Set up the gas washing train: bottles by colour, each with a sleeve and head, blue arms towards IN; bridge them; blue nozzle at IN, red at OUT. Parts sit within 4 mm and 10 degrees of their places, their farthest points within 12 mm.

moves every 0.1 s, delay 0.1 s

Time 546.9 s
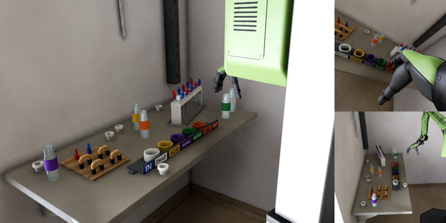C519 R552578520500600500441500581096t515488623i521606624m504606625r487607622e597465517

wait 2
Ri501500500r500489501
Ri502500500m501500500r500458494
Ri502500500m502500500r502437467
Rm502500500r503450448
Rr502478458
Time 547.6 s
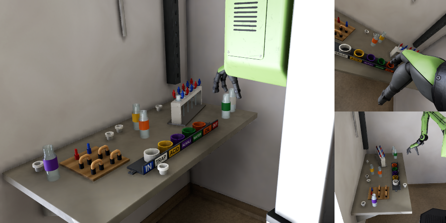C519 R552578520500600500441500581096t515488623i523605624m505606625r488550602e597465517

Rr501496479
Rr500499493
Rr500500495
B500500497
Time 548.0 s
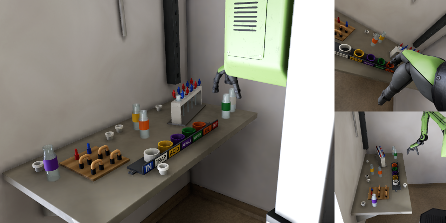C519 R552578520500600500441500581096t515488623i523606624m506606625r490539569e597465517

Rr500501498 B500500489
B500500476
B500500464
B500500453
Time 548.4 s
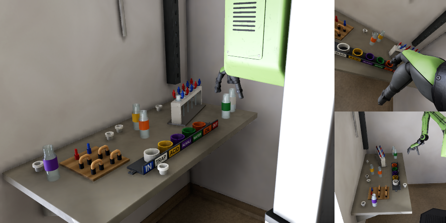C519 R556578520501600500444501583096t515488623i523606624m506606625r490540566e601465516

R502500500 B500500444
B500500436
B500500429
B500500424
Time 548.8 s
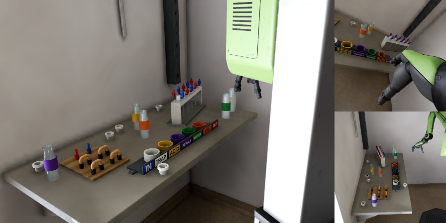C519 R575579519500600500457500590096t515488623i523606624m506606625r490540566e619466508

R500500499 B500500421
B500500419
B500500419
B500500421
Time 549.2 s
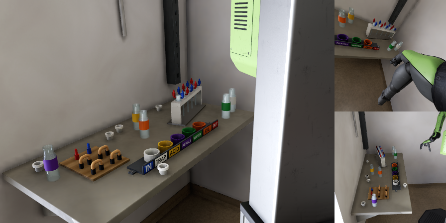C519 R602579513500600500479500598096t515488623i523606624m506606625r490540566e642466492

B500500425
B500500430
B500500437
B500500446
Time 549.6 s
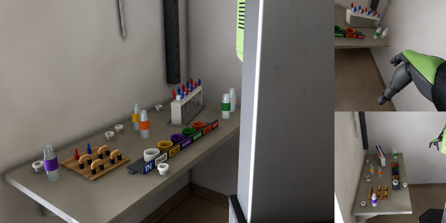C519 R626579501500600500501500600096t515488623i523606624m506606625r490540566e661466472

B500500456
B500500466
R499500501 B500500478
B500500490
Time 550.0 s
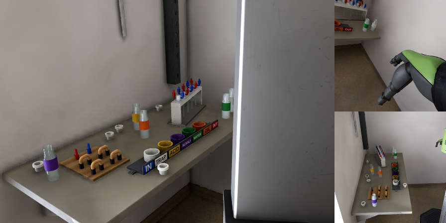C519 R639579491500600500515500599096t515488623i523606624m506606625r490540566e670466457

R498499501 B507500498
R499500501 B521500500
R500501503 B537500501
B548500500
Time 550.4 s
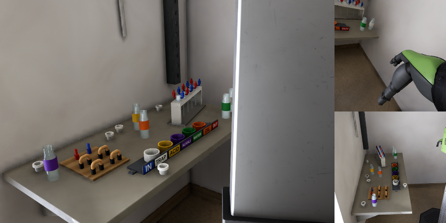C519 R641578494500600500517500599096t515488623i523606624m506606625r490540566e672465463

B552500500
R500501502 B548500500
B537500500
B520500500
